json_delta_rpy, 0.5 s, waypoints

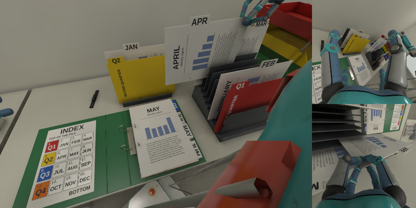R 298 -579 1065, 19 52 -84, 91 23 35, 2, tips 0 -7 120, 7 0 122, 0 8 122, -6 0 122. L 450 90 1075, 31 -93 -18, 6 -17 98, 126, tips 0 73 123, 73 0 123, 0 -73 123, -73 0 123. Base. Head -40 52. Camera 133 -48 1214, 47 -40 -79, -64 -77 0

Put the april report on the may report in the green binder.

{"right": {"position": {"x": 46.5, "y": 117.6, "z": 0.0}, "rotation": {"roll": 0.1, "pitch": -1.8, "yaw": -0.3}, "grip": 0.00, "thumb": {"thumb_x": 0.0, "thumb_y": 22.0, "thumb_z": -16.0}, "index": {"index_x": -38.0, "index_y": 1.0, "index_z": -44.0}, "middle": {"middle_x": 0.0, "middle_y": -36.0, "middle_z": -36.0}, "ring": {"ring_x": 37.0, "ring_y": 1.0, "ring_z": -42.0}}, "left": {"position": {"x": 0.0, "y": 0.0, "z": -0.1}, "rotation": {"roll": 0.6, "pitch": 0.2, "yaw": -0.1}}}
